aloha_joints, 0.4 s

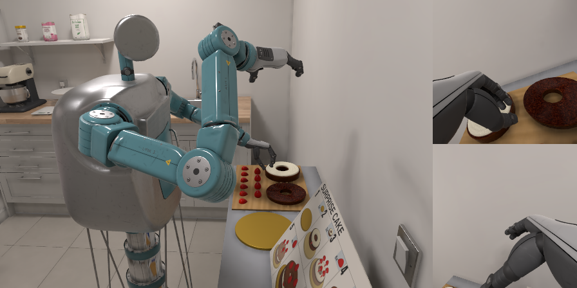R joints 80 31 -30 121 63 -86 86, 446 -57 560, 15 77 -62, 98 -3 20, 96, tips 15 -12 123, 21 106 124, 4 106 125. L joints 0 65 -24 114 14 -40 79, 455 361 101, 29 -22 -93, -93 -31 -22, 19, tips 15 -30 125, 21 -63 126, 4 -65 125. Torso joints 443. Base. Camera 381 -948 716, -10 93 -37, 100 9 -4
[0.006, 1.136, -0.413, 1.988, 0.242, -0.692, 1.372, 0.19, 0.015, -0.030, 0.125, 0.021, -0.063, 0.126, 0.004, -0.065, 0.125, 1.390, 0.543, -0.532, 2.107, 1.102, -1.510, 1.506, 1.00, 0.015, -0.012, 0.123, 0.021, 0.106, 0.124, 0.004, 0.106, 0.125, 0.443, 0.000, 0.000, 0.000]

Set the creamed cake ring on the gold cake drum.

[0.006, 1.259, -0.426, 1.802, 0.406, -0.457, 1.306, 0.68, 0.015, -0.007, 0.125, 0.021, -0.086, 0.126, 0.004, -0.087, 0.126, 1.390, 0.544, -0.532, 2.107, 1.102, -1.510, 1.506, 1.00, 0.015, -0.012, 0.123, 0.021, 0.106, 0.124, 0.004, 0.106, 0.125, 0.443, 0.000, 0.000, 0.000]
